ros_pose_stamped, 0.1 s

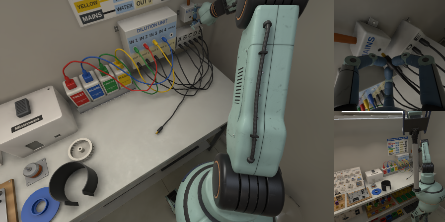R 648 -380 246, 76 1 -65, -65 -1 -76, 14, tips 0 -15 132, 14 6 132, -13 6 132. Base. Head -32 58. Camera 28 174 695, 45 -28 -85, -53 -85 0
pose: {position: {x: 0.6480, y: -0.3796, z: 0.2464}, orientation: {x: -0.647, y: 0.639, z: -0.292, w: 0.296}}
gripper: {position: 0.0141}
thumb: {thumb_x: 0.0000, thumb_y: -0.0151, thumb_z: 0.1318}
index: {index_x: 0.0141, index_y: 0.0062, index_z: 0.1318}
middle: {middle_x: -0.0134, middle_y: 0.0059, middle_z: 0.1318}
base: {forward: 0.0000, left: 0.0000, turn_left: 0.000}
head: {pan: -0.557, tilt: 1.011}

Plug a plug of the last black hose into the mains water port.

pose: {position: {x: 0.6491, y: -0.3797, z: 0.2459}, orientation: {x: -0.649, y: 0.637, z: -0.292, w: 0.297}}
gripper: {position: 0.0003}
thumb: {thumb_x: 0.0000, thumb_y: -0.0153, thumb_z: 0.1318}
index: {index_x: 0.0052, index_y: 0.0043, index_z: 0.1262}
middle: {middle_x: -0.0035, middle_y: 0.0049, middle_z: 0.1258}
